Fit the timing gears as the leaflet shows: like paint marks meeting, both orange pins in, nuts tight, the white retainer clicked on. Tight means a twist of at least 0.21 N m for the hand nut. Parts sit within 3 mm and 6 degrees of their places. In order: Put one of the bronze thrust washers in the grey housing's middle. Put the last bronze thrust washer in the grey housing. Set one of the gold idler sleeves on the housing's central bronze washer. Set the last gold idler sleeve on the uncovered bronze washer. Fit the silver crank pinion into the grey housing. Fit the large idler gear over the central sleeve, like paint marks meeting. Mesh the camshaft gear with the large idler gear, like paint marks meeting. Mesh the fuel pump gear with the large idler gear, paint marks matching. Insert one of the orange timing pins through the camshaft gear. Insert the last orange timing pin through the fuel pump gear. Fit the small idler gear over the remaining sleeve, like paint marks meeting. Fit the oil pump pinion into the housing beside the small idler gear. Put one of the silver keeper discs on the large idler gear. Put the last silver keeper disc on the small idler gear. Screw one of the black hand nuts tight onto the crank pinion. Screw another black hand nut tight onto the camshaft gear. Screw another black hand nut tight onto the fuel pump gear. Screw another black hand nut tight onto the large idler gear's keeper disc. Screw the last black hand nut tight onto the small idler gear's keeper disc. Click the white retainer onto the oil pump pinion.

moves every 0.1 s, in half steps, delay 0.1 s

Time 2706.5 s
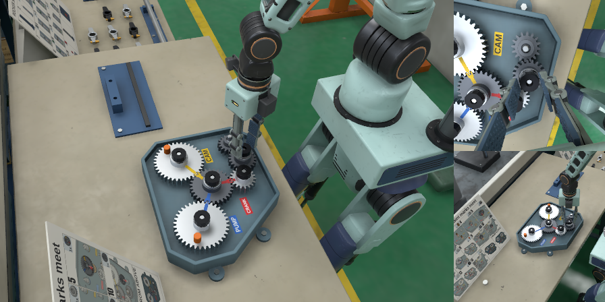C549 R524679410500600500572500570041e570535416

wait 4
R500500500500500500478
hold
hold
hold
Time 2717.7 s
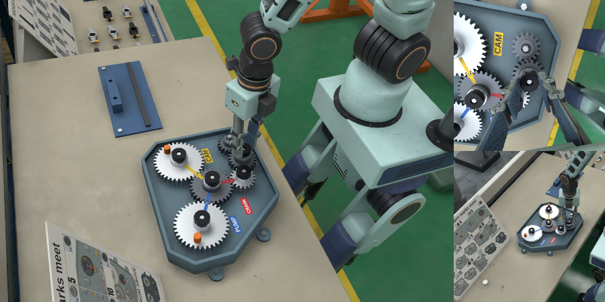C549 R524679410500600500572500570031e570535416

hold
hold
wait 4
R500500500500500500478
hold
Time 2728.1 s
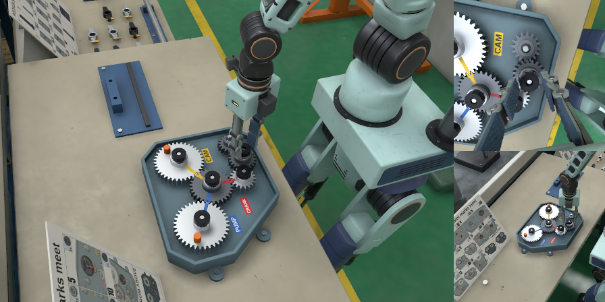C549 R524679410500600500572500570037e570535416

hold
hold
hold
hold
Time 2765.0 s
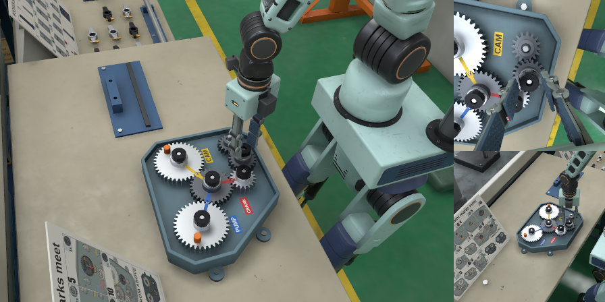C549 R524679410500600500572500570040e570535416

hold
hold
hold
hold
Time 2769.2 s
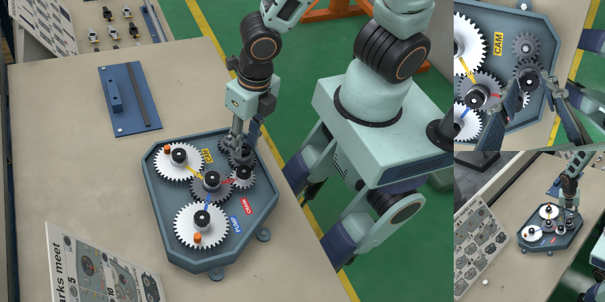C549 R524679410500600500572500570036e570535416

hold
hold
hold
hold
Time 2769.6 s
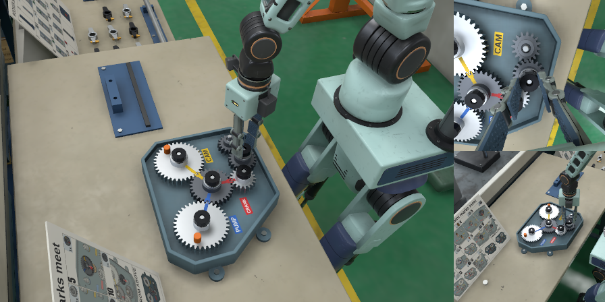C549 R524679410500600500572500570031e570535416

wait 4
R500500500500500500515
R500500500500500500509
hold
hold
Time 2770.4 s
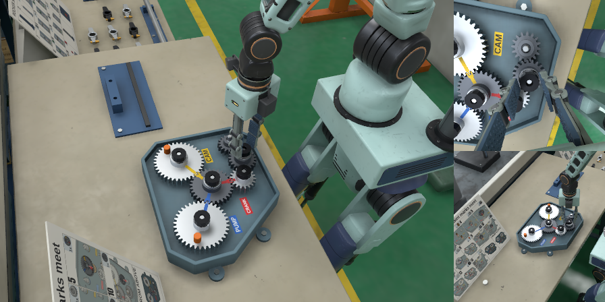C549 R524679410500600500572500570043e570535416

hold
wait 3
R500500500500500500478
hold
hold
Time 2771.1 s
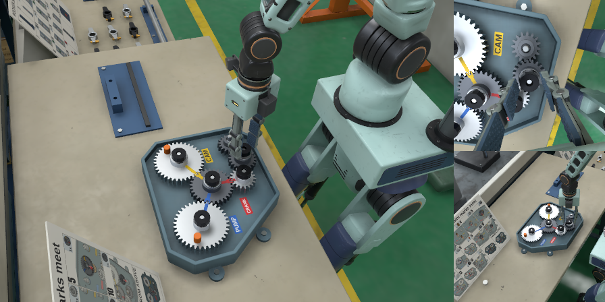C549 R524679410500600500572500570038e570535416

hold
hold
hold
hold
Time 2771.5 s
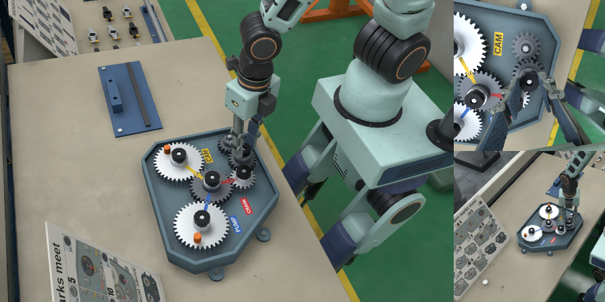C549 R524679410500600500572500570031e570535416

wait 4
R500500500500500500515
R500500500500500500509
hold
hold
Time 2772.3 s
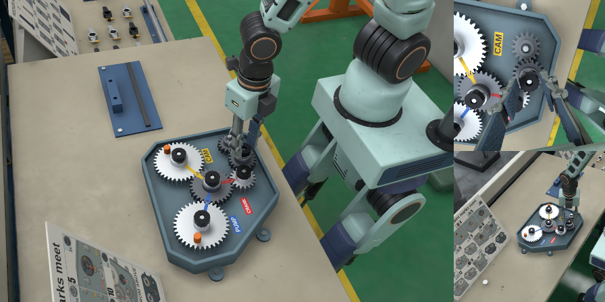C549 R524679410500600500572500570041e570535416

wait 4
R500500500500500500478
hold
hold
hold
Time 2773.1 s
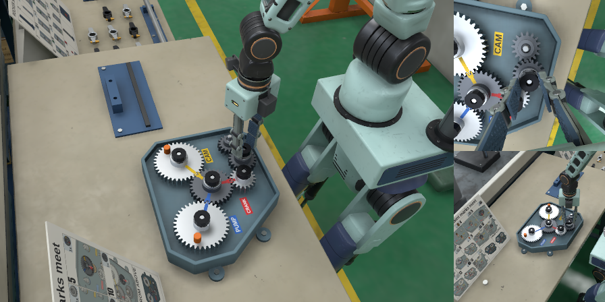C549 R524679410500600500572500570032e570535416

hold
hold
hold
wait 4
R500500500500500500514
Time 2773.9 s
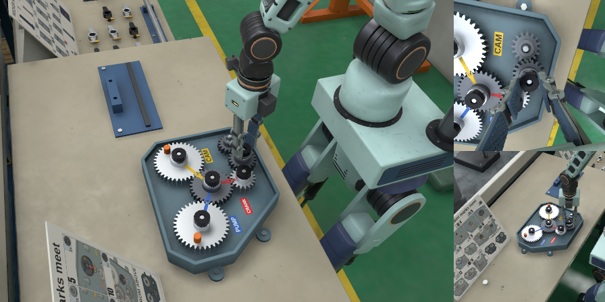C549 R524679410500600500572500570031e570535416

R500500500500500500509
hold
hold
hold
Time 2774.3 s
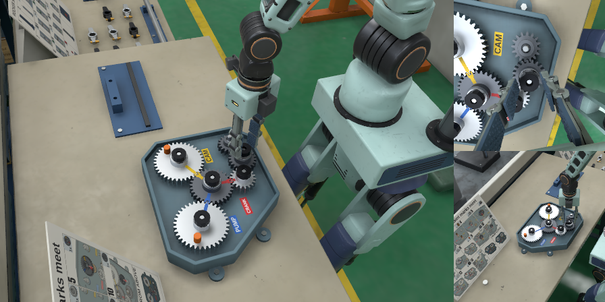C549 R524679410500600500572500570041e570535416

hold
hold
hold
R500500500500500500478
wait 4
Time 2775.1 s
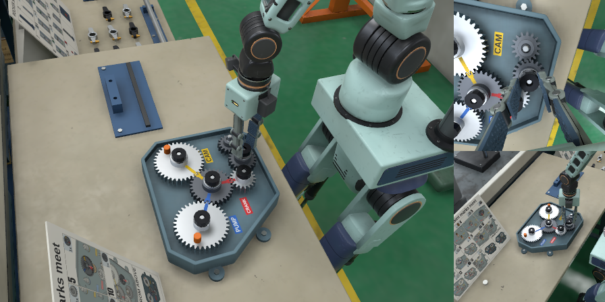C549 R524679410500600500572500570032e570535416

hold
hold
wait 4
R500500500500500500514
R500500500500500500509
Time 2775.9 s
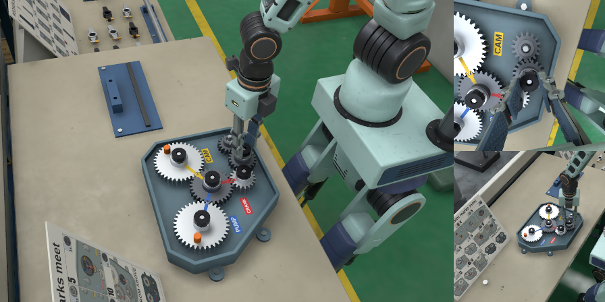C549 R524679410500600500572500570031e570535416

hold
hold
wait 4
R500500500500500500478
hold
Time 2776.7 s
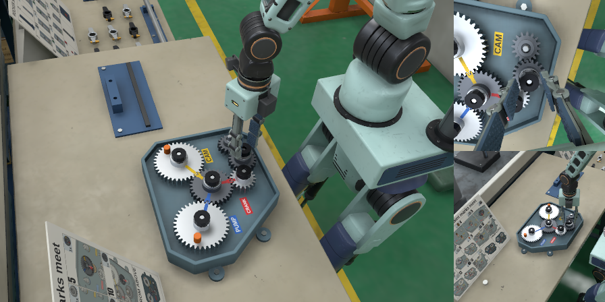C549 R524679410500600500572500570040e570535416

hold
hold
hold
hold
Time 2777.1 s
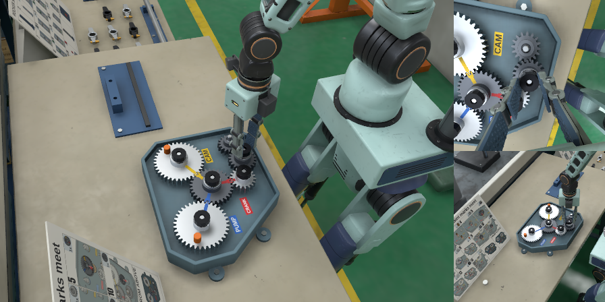C549 R524679410500600500572500570032e570535416

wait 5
R500500500500500500514
R500500500500500500509
hold
hold
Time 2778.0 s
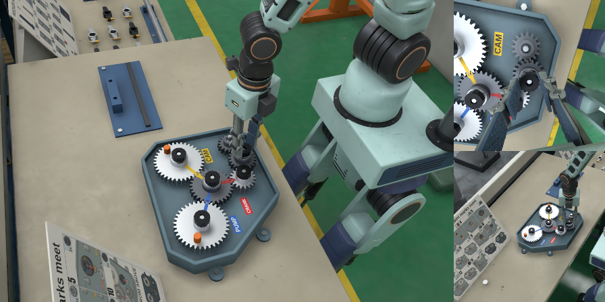C549 R524679410500600500572500570038e570535416

hold
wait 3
R500500500500500500478
hold
hold
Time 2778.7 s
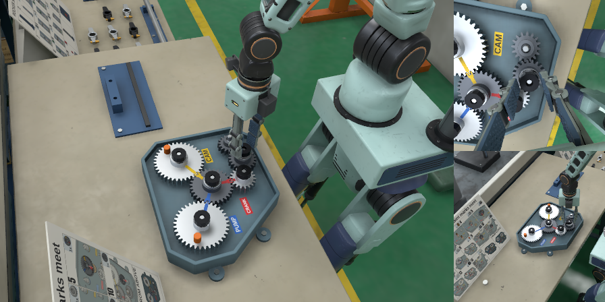C549 R524679410500600500572500570034e570535416

hold
hold
hold
hold
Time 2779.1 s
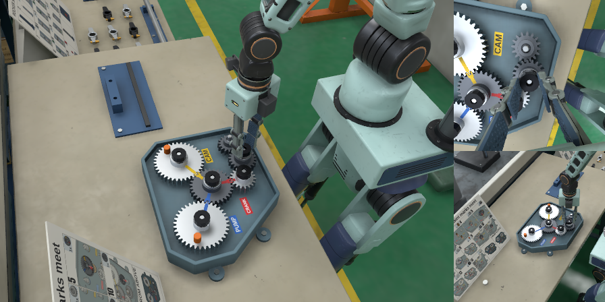C549 R524679410500600500572500570031e570535416

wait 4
R500500500500500500514
R500500500500500500509
hold
hold
hold
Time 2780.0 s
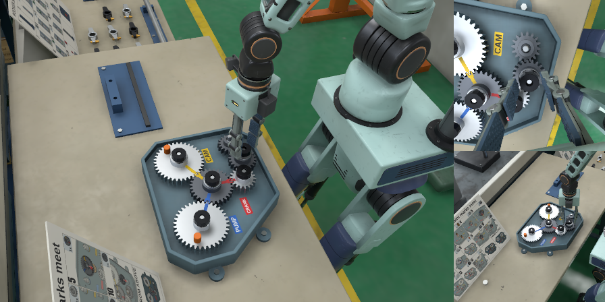C549 R524679410500600500572500570040e570535416

hold
hold
hold
R500500500500500500478
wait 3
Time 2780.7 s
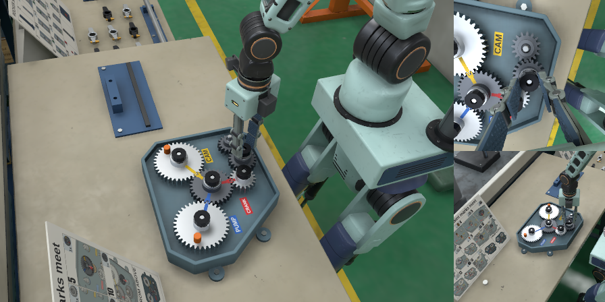C549 R524679410500600500572500570032e570535416

hold
hold
hold
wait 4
R500500500500500500514
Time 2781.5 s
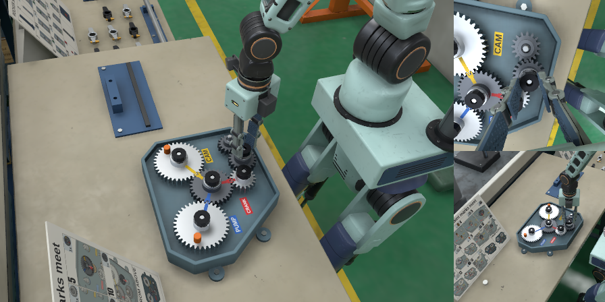C549 R524679410500600500572500570031e570535416

R500500500500500500509
hold
hold
hold
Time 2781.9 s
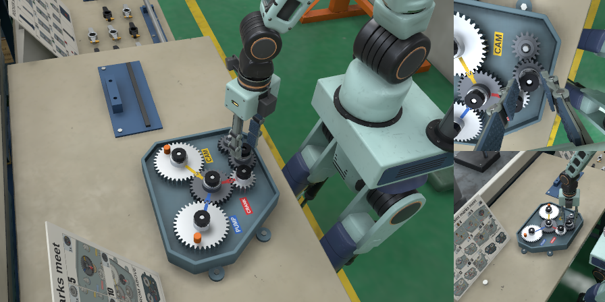C549 R524679410500600500572500570041e570535416

hold
hold
hold
R500500500500500500478
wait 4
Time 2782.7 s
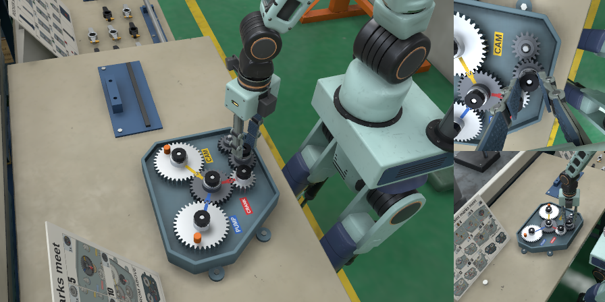C549 R524679410500600500572500570032e570535416

hold
hold
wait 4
R500500500500500500514
R500500500500500500509
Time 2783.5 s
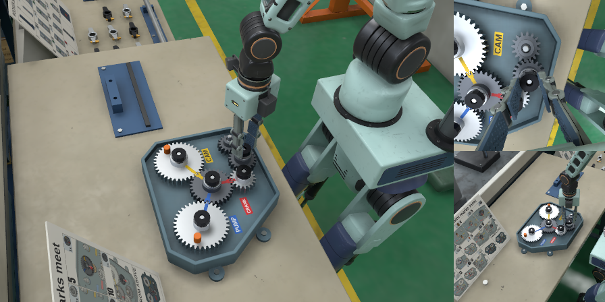C549 R524679410500600500572500570031e570535416

hold
hold
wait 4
R500500500500500500478
hold
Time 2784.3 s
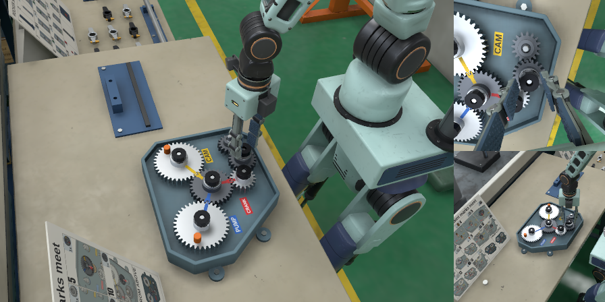C549 R524679410500600500572500570041e570535416

hold
hold
hold
hold
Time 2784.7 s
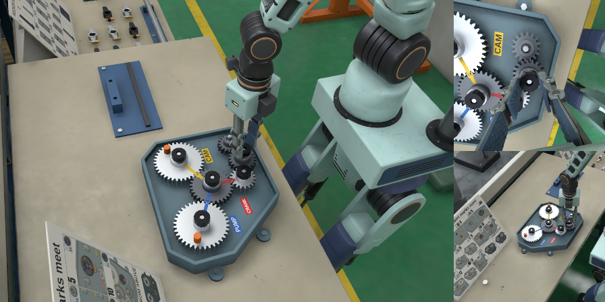C549 R524679410500600500572500570032e570535416

hold
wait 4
R500500500500500500515
R500500500500500500509
hold
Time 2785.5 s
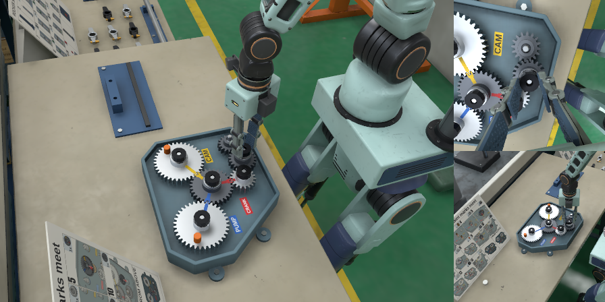C549 R524679410500600500572500570033e570535416

hold
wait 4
R500500500500500500478
hold
hold
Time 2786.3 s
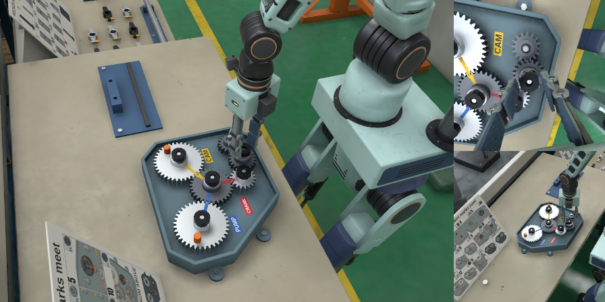C549 R524679410500600500572500570037e570535416

hold
hold
hold
hold
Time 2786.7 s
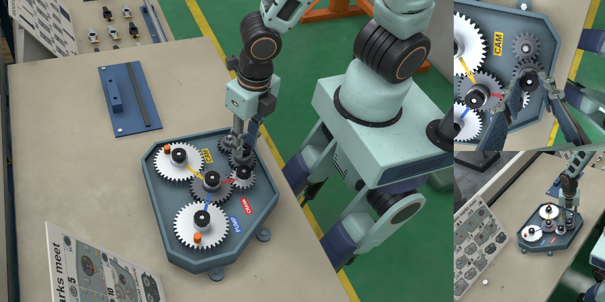C549 R524679410500600500572500570031e570535416

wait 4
R500500500500500500514
R500500500500500500509
hold
hold
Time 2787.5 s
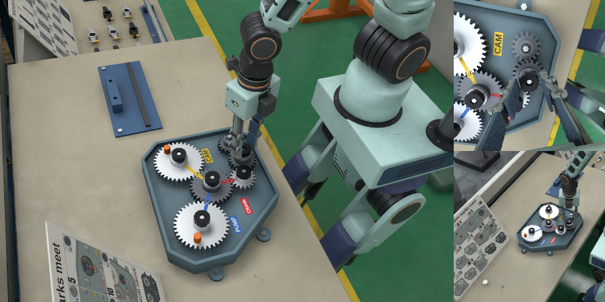C549 R524679410500600500572500570041e570535416

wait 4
R500500500500500500478
hold
hold
hold
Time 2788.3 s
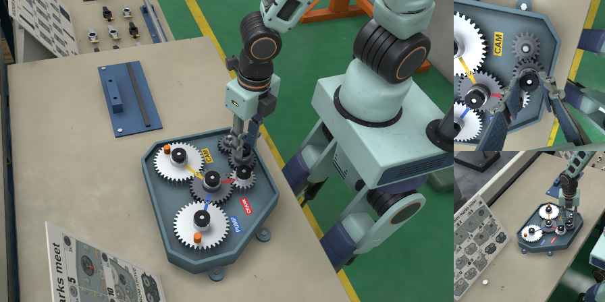C549 R524679410500600500572500570032e570535416

hold
hold
hold
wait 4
R500500500500500500515
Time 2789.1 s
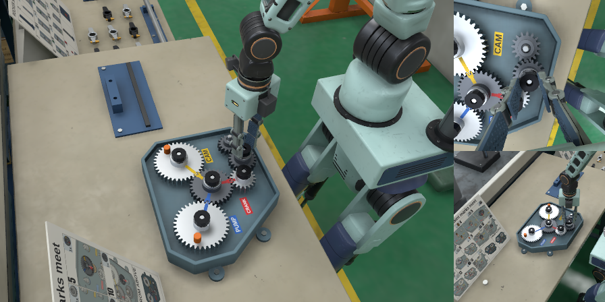C549 R524679410500600500572500570031e570535416

R500500500500500500509
hold
hold
hold
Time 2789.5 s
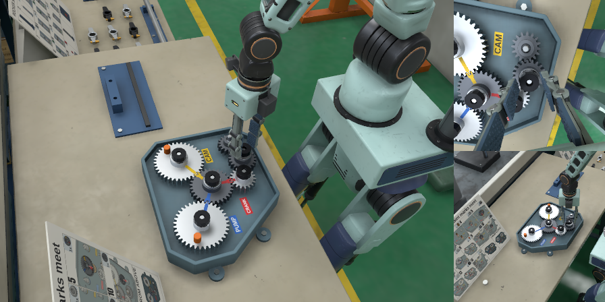C549 R524679410500600500572500570041e570535416

hold
hold
hold
R500500500500500500478
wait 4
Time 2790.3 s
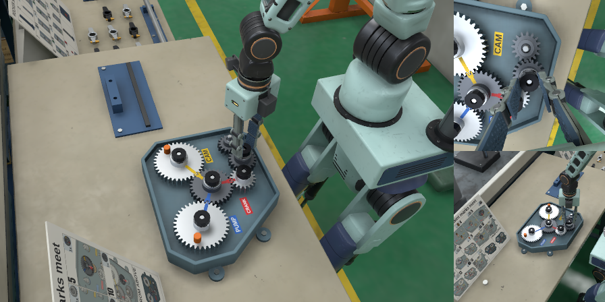C549 R524679410500600500572500570032e570535416

hold
hold
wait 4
R500500500500500500515
R500500500500500500509
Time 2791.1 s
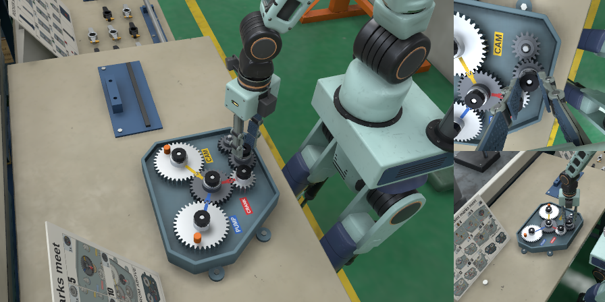C549 R524679410500600500572500570031e570535416

hold
hold
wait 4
R500500500500500500478
hold
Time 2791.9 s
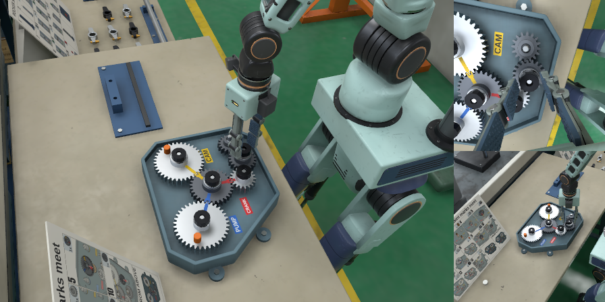C549 R524679410500600500572500570040e570535416

hold
hold
hold
hold
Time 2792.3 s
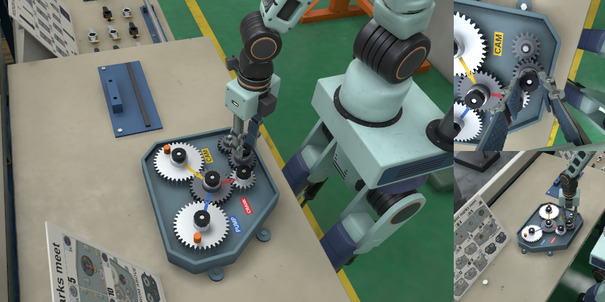C549 R524679410500600500572500570032e570535416

hold
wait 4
R500500500500500500515
R500500500500500500509
hold
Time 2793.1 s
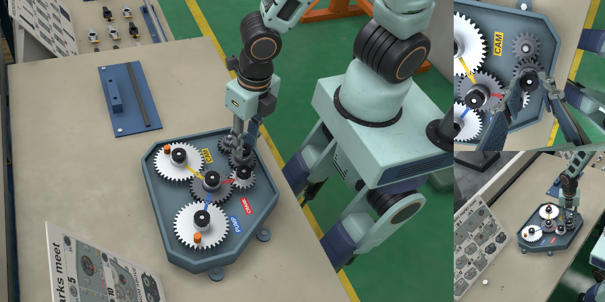C549 R524679410500600500572500570033e570535416

hold
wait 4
R500500500500500500478
hold
hold
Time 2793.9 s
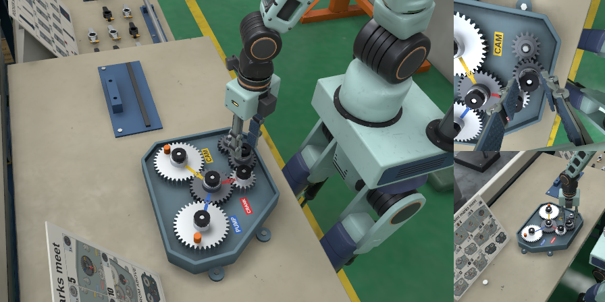C549 R524679410500600500572500570039e570535416

hold
hold
hold
hold
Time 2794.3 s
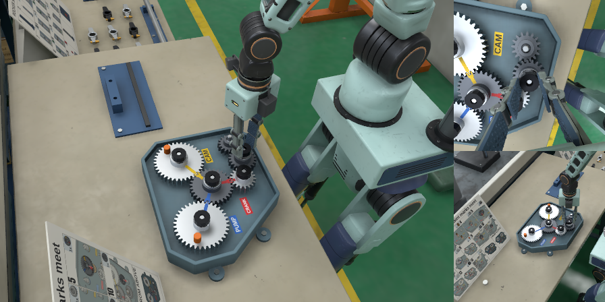C549 R524679410500600500572500570031e570535416

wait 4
R500500500500500500514
R500500500500500500509
hold
hold
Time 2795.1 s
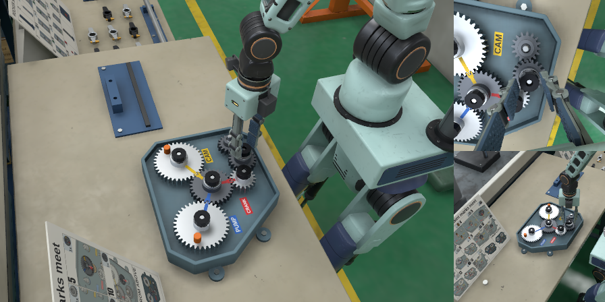C549 R524679410500600500572500570041e570535416

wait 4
R500500500500500500478
hold
hold
hold
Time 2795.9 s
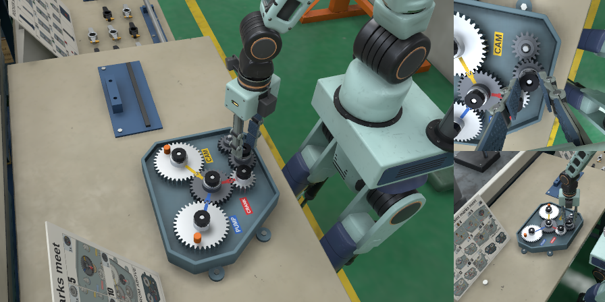C549 R524679410500600500572500570032e570535416

hold
hold
hold
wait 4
R500500500500500500514
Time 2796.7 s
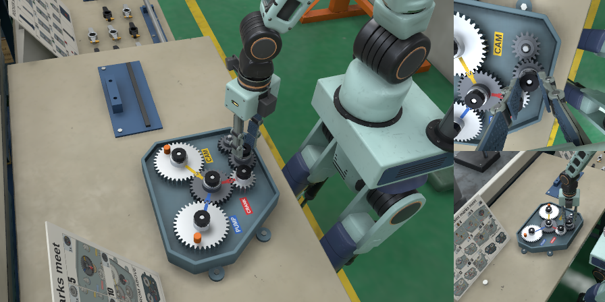C549 R524679410500600500572500570031e570535416

R500500500500500500509
hold
hold
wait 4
R500500500500500500478
